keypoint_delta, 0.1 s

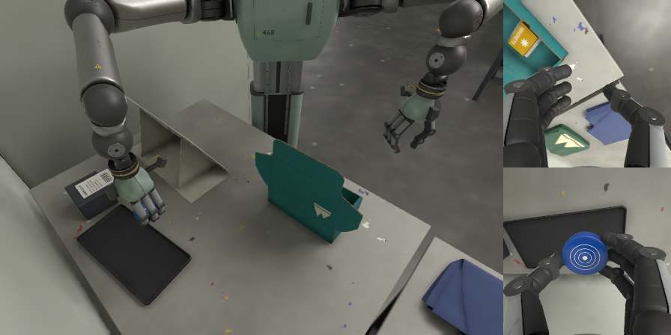R -291 595 443, -1 100 0, 77 1 -63, 52, tips 0 -37 145, 23 25 147, 0 32 146, -23 21 146. L 410 527 609, -8 99 -9, 100 8 5, 40, tips 0 30 145, 23 -28 146, 0 -28 146, -23 -28 146. Base. Camera 1583, -2 71 71, 100 3 0

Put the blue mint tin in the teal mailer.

R542475520512501492488501509t500516497i500489498m500492499r500493498 L500500500504500500495499500t500500500i500500500m500499500r500500500 B500500500
